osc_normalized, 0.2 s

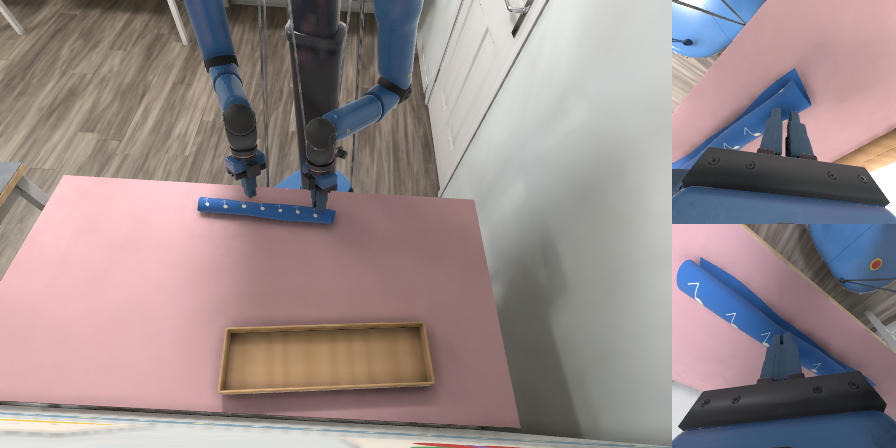R 337 -68 840, 27 5 -96, -82 54 -21, 3. L 325 137 841, 27 5 -96, 59 78 21, 12. Camera 826 288 1624, -50 -10 -86, -26 97 4

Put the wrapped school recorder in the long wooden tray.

[0.000, 0.000, 0.000, 0.000, 0.000, 0.000, 0.74, 0.000, 0.000, 0.000, 0.000, 0.000, 0.000, 0.75]
